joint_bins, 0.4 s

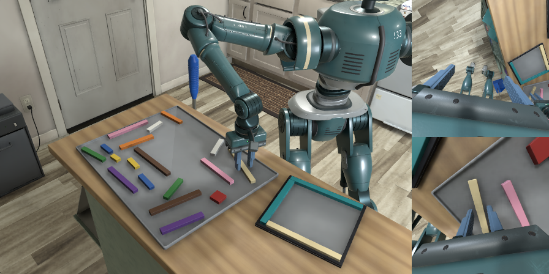R joints 27 108 -55 131 -95 59 18, 256 -417 886, 0 0 -100, 21 -98 0, 30. L joints 125 17 -105 71 -57 97 -128, 497 79 1182, 0 0 -100, 0 -100 0, 110. Torso joints 396. Base. Camera 1068 -653 1602, -80 12 -59, 14 99 0

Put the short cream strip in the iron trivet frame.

128 128 127 128 128 127 128 23 128 128 128 128 128 128 128 255 128 128 128 128
